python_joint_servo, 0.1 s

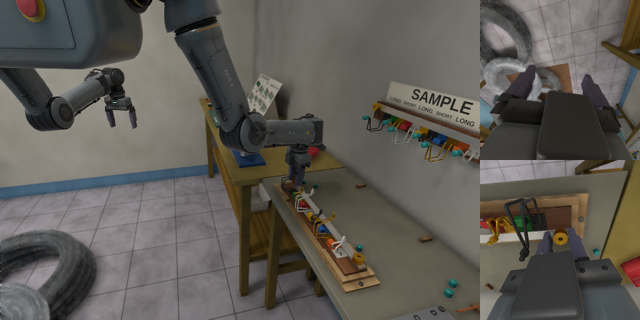R joints 3 17 38 70 -58 -77 -101, 358 -531 873, 0 0 -100, 88 48 0, 35. L joints 14 -4 8 89 -24 -104 17, 505 238 1001, 0 0 -100, 0 -100 0, 94. Torso joints 637. Base. Camera -493 -440 1387, 88 13 -46, 15 -99 0
right.servo_j([0.057, 0.300, 0.669, 1.214, -1.015, -1.340, -1.769])
right.gripper.move(0.035)
left.servo_j([0.244, -0.070, 0.131, 1.560, -0.423, -1.815, 0.301])
left.gripper.move(0.094)
torso.move(0.637)
base.move(0.000, 0.000, 0.000)

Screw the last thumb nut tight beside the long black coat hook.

right.servo_j([0.056, 0.299, 0.669, 1.215, -1.014, -1.341, -1.768])
right.gripper.move(0.002)
